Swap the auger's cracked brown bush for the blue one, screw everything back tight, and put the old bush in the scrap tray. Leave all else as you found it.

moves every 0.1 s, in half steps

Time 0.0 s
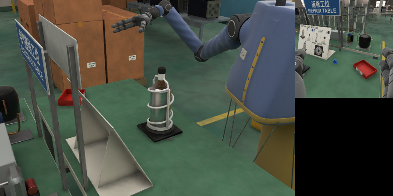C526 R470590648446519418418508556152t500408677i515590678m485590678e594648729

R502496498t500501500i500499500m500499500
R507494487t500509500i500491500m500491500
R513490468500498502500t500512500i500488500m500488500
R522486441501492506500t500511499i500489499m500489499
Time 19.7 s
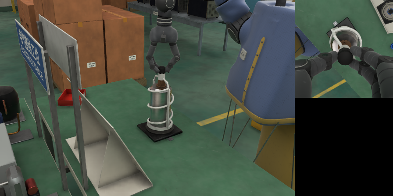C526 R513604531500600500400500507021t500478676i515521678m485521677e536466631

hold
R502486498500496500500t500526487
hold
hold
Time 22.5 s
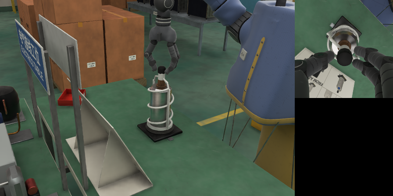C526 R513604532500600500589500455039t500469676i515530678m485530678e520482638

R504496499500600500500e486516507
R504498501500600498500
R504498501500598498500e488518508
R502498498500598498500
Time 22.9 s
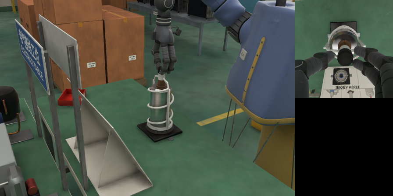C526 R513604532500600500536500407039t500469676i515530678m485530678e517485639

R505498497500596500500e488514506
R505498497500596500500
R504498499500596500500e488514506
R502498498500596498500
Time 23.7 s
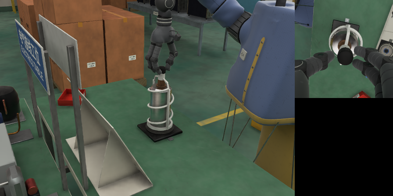C526 R513604532500600500424500436039t500469676i515530678m485530678e513490640

hold
hold
R502498498500496500500t500502500i500497500m500498500
R502498498500492500500t500510500i500489500m500490500
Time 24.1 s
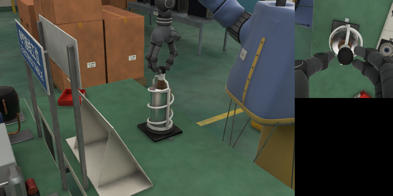C526 R513604532500600500423500436036t500470676i515529678m485529678e513490640

R502498498500488500500t500507499i500494499m500495499
R502498498500482500500t500502500i500497500m500498500
R502498498500454500500t500502500i500498499m500499500e503496503
R502498498500422500500t500512497i500489497m500490498
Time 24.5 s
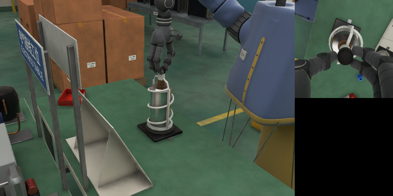C526 R513604532500600500442500419026t500476676i515525678m485524678e513489640

R502496498500406502500t500523491i500480493m500482494e510488500
R502496498500404502500t500529486i500475490m500477491
R502496498500404502500i500477491e512488501
R502496498500404502500i500476491m500477491
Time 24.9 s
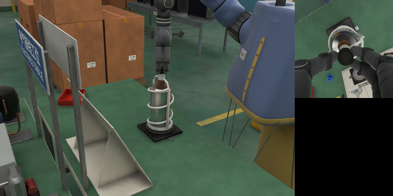C526 R513604532500600499499499400021t500479676i515522678m485522677e515487640

R503496497502404502500
R503496497502404502500e509486496
R503496497502404500500i500477491
R505496497500404500500e513486499
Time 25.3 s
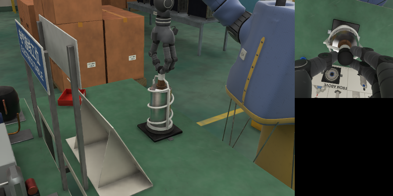C526 R512604532500600500571500429021t500478676i515521678m485521677e517484638

R505496497500402502500
R505496497500400502500
R505496497502400502500e513486497
R505496497502400502500
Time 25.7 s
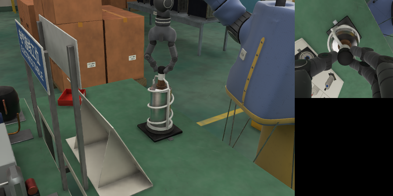C526 R512604531500600500600500495021t500478676i515521677m485521677e520481637

R507496497500400502500e515484497
R506496499500400500500
R506496499500402502500
R506494499500400502500e515486497
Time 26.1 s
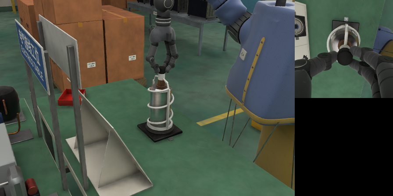C526 R512604531500600500577500563021t500477676i515521677m485520677e523478636

R506494499500400502500
R506494499500400502500e517484496
R506494499500400502500
R506492499500400502500
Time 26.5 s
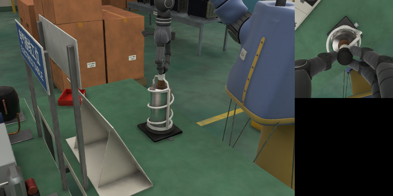C526 R513604531500600500524500597021t500477676i515521677m485520677e527474635

R506492499500400502500e517484496
R506492501500400502500e522480495
R506490501500400502500e521484497
R506490501500400502500e518486500
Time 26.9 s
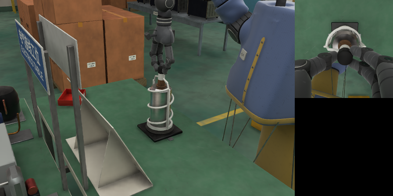C526 R513604531500600500444500583021t500477676i515521678m485521677e531470633

R504488501500400502500e518486500
R504488501500400502500e519486498
R504488501500400500500e519484498
R504486501500402500500e519484498
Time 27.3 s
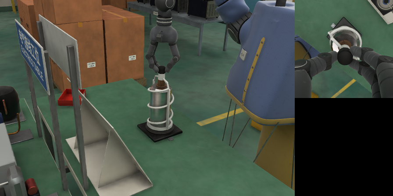C526 R513604531500600500406500533021t500477676i515521678m485521677e535467631

R504486501500430500500
R504488499500468502500
hold
hold
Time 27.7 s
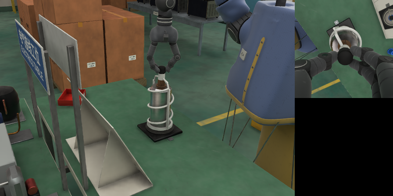C526 R513604531499600500400499501021t500478676i515521678m485521678e537465631

R502492498500504498500t500520492i500485495m500486495
R502496498500508498500t500505499i500496499m500496499
R502496498500512500500t500499500i500501500m500501500
R502498498500520500500t500498500i500502500m500502500
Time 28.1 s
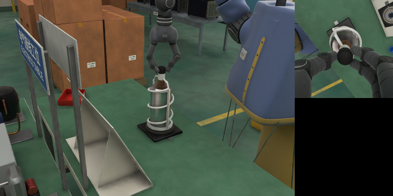C526 R513604531500600500400500508025t500476676i515523678m485523678e536466631

R502498498500550500500t500497499i500503499m500503499
R502498498500582498500t500495500i500506500m500505500e484516509
R502498498500598498500t500494500i500508500m500506500
R503498497500600500500i500506500e480518508
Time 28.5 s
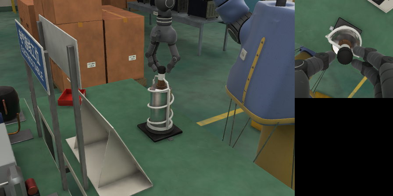C526 R513604531500600500416500554034t500471676i515528678m485527678e533468632

R501498496500600500500i500502500e480516508
R501498496500598498500
R500498498500600498500e481518510
R500500498500600500500
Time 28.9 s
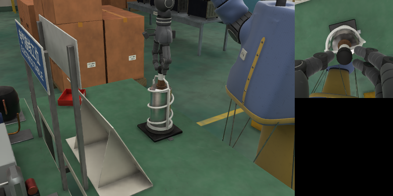C526 R513604531500600500474500597039t500469676i515530678m485530678e529472634

R502498498500600500500e484518509
R502498498500600500500
R500498498500600498500e482518508
R500498498500598498500
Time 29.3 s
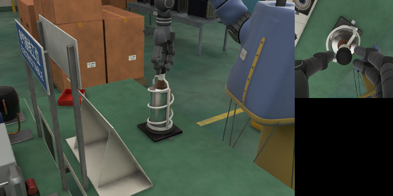C526 R513604531500600500546500589039t500469676i515530678m485530678e526475635

R500498500500600500500e484516509
R502498500500600500500
R502496498500600498500e484516509
R502498500500600498500
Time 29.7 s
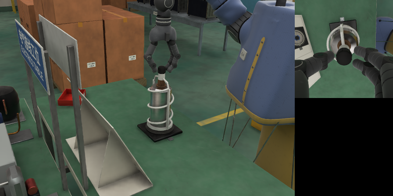C526 R513604531500600500597500526039t500469676i515530678m485530678e523478637

R502498500500600498500e486518507
R504498499500598500500
R504498499500600500500e486516507
R502498500500600498500
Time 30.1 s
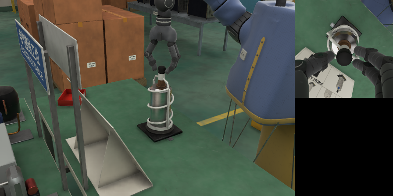C526 R513604532500600500589500455039t500469676i515530678m485530678e520481638

R502498500500600498500e484518507
R502498500500600498500
R504498499500600500500e488516506
R504498499500598500500
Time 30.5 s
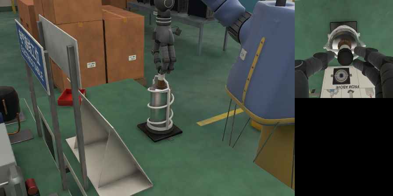C526 R513604532500600500544500410039t500469676i515530678m485530678e517485639

R505498497500596498500e489514504
R505498497500594498500
R504498499500594500500e488514506
R504498499500596500500
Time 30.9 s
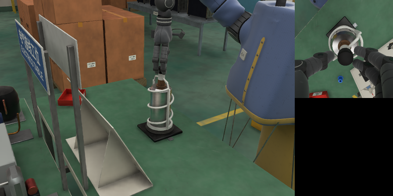C526 R513604532500600500467500406039t500469676i515530678m485530678e515487639

R504498499500596498500e487516505
R503498497500592498500
R503496497500562500500
R503498497500526500500
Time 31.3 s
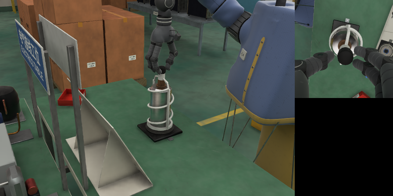C526 R513604532500600500423500437039t500469676i515530678m485530678e512490640

R502498498500506500500
hold
Rt500502500i500498500m500498500
R502498498500496500500t500510500i500489500m500489500
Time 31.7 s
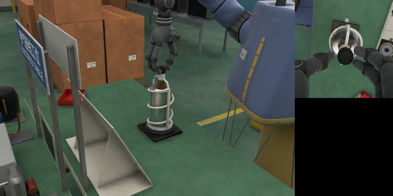C526 R513604532500600500422500437037t500470676i515529678m485529678e512491640

R502498498500494500500t500505499i500496499m500496499
R502498498500490500500t500500501i500499500m500499500
R504498499500486500500t500504501i500499500m500495500e506496501
R502498498500460502500t500503501i500500501m500496501
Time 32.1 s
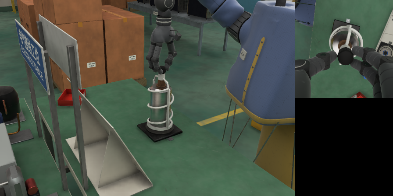C526 R513604532500600500429500430027t500475677i515525678m485524678e513490640

R502498498500428502500t500505500
R502498498502408502500t500509497i500493498m500494498e508490500
R502498498502404502500t500519491i500484494m500485494
R502496498500404500500t500526487i500478491m500479491e512486501
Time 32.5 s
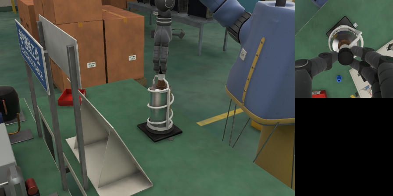C526 R513604532500600500487500401022t500478676i515523678m485522678e515488639

R502496498500402500500t500524489i500481493m500481492
R503496497500400502500t500528487i500478492m500477491
R505494497502400502500i500477492m500476491e511486496
R505494497502400502500
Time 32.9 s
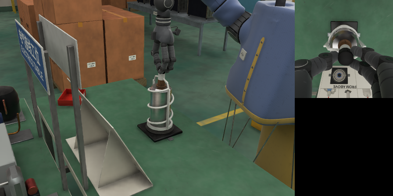C526 R512604532500600500556500417021t500479676i515522677m485521678e517485639

R505496497502400500500i500478492e513484497
R505496497500400500500i500480492m500478491
R507496497500400502500t500527488i500481493m500479492e513486499
R506496499500400502500
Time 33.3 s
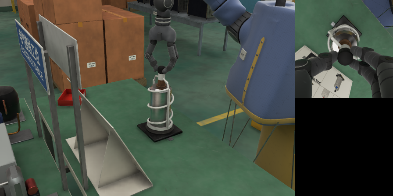C526 R512604531500600499597500476021t500478676i515522677m485521678e520481638

R506496499502400502500t500525488i500482493m500481492e513486495
R506496499502400500500t500525489i500483494m500482493
R506496499502400500500t500524489i500484494e515484495
R506494499500400502500
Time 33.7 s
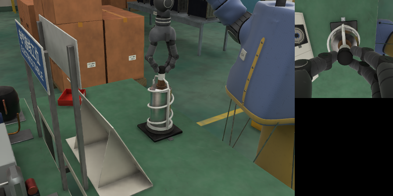C526 R512604531500600500588500548021t500478676i515522677m485520678e523478636

R506494499500402502500e515484499
R506494501500402502500
R506494499500400502500e515484495
R506494501502400502500
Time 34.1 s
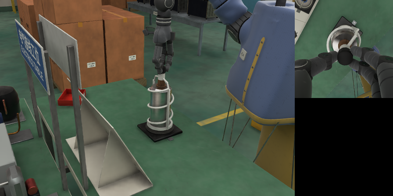C526 R513604531500600500534500594021t500478676i515522677m485520678e526475635

R506492501502400502500
R504494499500400500500e517486498
R504496501500400500500t500526488
R504494501500400502500
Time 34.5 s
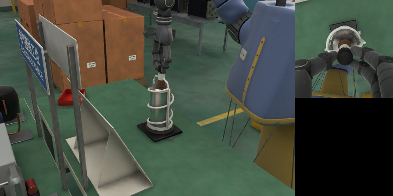C526 R513603531500600500462500592021t500478676i515522677m485520678e530471634

R504494501502400502500e518486494
R504496501502400502500i500482494m500481492
R504496499502400500500e518484494
R504494501500402500500
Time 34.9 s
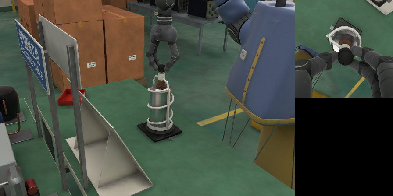C526 R514602531500600500410500543021t500478676i515522678m485521678e534468632

R502496500500402502500t500526488i500481493m500479492e518484494
R502496498500428502500
hold
R502498498500494500500
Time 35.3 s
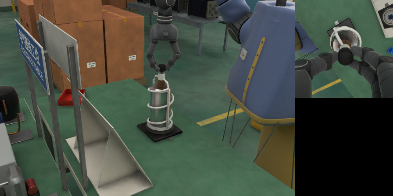C526 R514602531500600500400500503021t500479676i515522678m485521678e537465631

Rt500523490i500483494m500481493
Rt500518493i500487496m500485495
R504486499
R502468498m500485494
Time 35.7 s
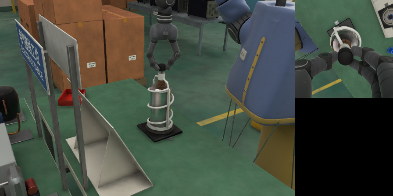C526 R513601532500600499400500503021t500478676i515523678m485521678e537465632

R491454504500502500500
R473448512502508500500
R450458521502518500500e512496517
R432480530502528500500t500519492i500486495m500484494e496506516
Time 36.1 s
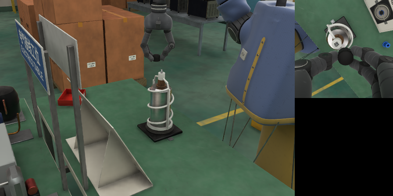C526 R506592535500600500401500512021t500478676i515523678m485521678e541463635

R423514532502538500500t500522491i500484494m500482493e473522510
R421546531502548500500t500525489i500481493m500479492e452534503
R430570527502554500500t500527488i500480493m500478491e439546498
R438582521502558500500t500526488e433552495
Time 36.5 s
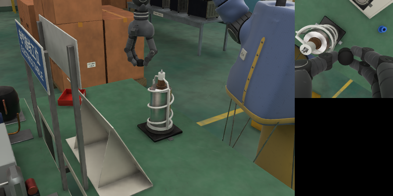C526 R489603542501600501411500546021t500479676i515523678m485521678e533469637

R447590519502558502500
R453594516503556503500
R458598515503556503500
R459598511502556502500e435566489
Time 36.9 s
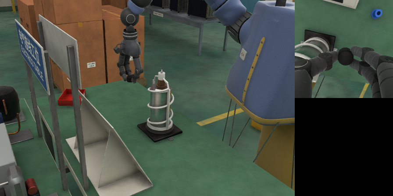C526 R480621545501600503434499575021t500479676i515523678m485521678e518482635

R461598510501556504500
R467600511501558504500t500525489i500481493m500479491
R469602509501558504500
R471602510502556502500e443578489
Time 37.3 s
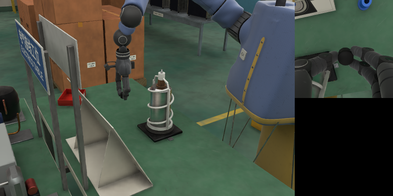C526 R471645548501600503475497597021t500479676i515523678m485521678e505497633

R478604507502548502500e448576484
R483602504501536504500
R491590502501524504500e452588501
R498572502e454598520
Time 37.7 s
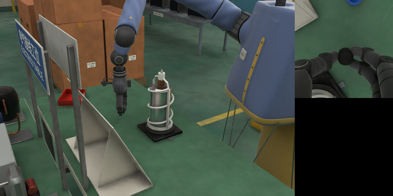C526 R467666549500600504499496600021t500479676i515523678m485521678e495513631

R500554500500504502500e464588525
R502536500t500519492i500486495m500483493e476566517
R504518499t500517493m500485494e487540505
R503504497t500518493
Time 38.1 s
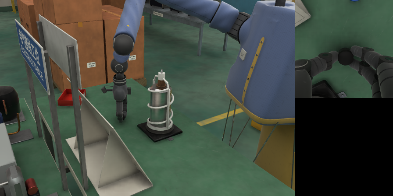C526 R467673549500600504500496600021t500478676i515523678m485521678e490527635

R502498498m500484494
hold
hold
hold
R502498498
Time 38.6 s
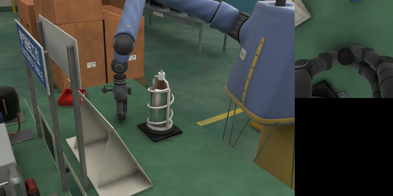C526 R467673549500600504500496600021t500478676i515523678m485521678e490527635

R502502498e493520503
R502506498e490532508
R500508498e490536510
R500508498e490534506
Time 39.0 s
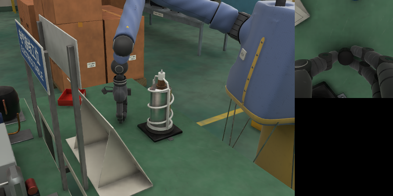C526 R467675549500600504500496600021t500478676i515523678m485521678e489531637

R502508498e493524503
R502508498
R502496498t500521492i500484495m500481493
Ri500483494
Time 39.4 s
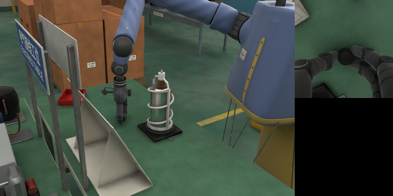C526 R467675549500600504500496600021t500479676i515523678m485522678e488533638

hold
R502498498t500521491
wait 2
R502498498t500513495i500490497m500488496
R502500498t500502499i500498499m500498499
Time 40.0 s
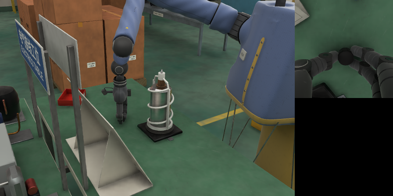C526 R467675549500600504500496600021t500479676i515523678m485522678e488533638

Rt500499500i500501500m500501500
Rt500497500i500502500m500502500
Rt500496500i500503500m500503500
Rt500492501i500505500m500505500
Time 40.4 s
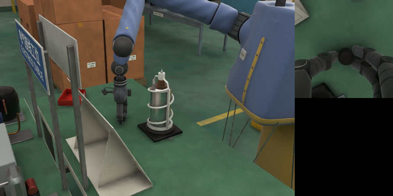C526 R467675549500600504500496600026t500477676i515526678m485525678e488533638

Rt500485501i500511500m500512500
Rt500484501i500509500m500509500
R502496498t500485501i500504500
R502492498t500489501m500501500
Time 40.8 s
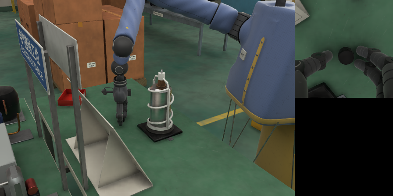C526 R467675549500600504500496600048t500465676i515535678m485534678e488533638

R502492498t500494500
Rt500503500
Rt500507500
hold
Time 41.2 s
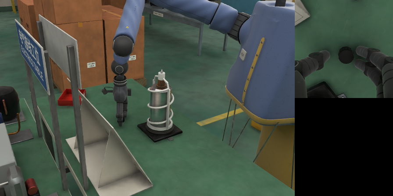C526 R467674549500600504500496600052t500460677i515535678m485535678e488533638

R500494498
R502476498
R502454498
R507426497
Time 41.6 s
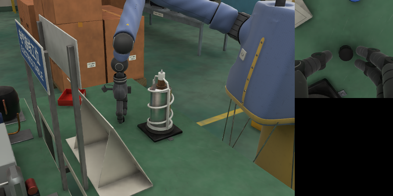C526 R467672548500600504500496600048t500464677i515535678m485535678e490530639

R511408496502504498500e523448509
R518396492500512498500e527442508
R527394488500518500500e528442511
R534396487500522500500
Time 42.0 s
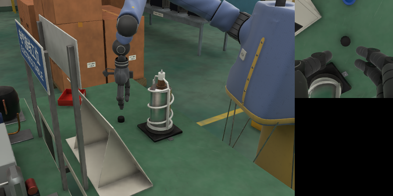C526 R470650547500600504508496600048t500464677i515535678m485535678e495518642

R538396486500524498500
R540398485500526498500
R543398483500526498500e530450503
R545400482500526498500
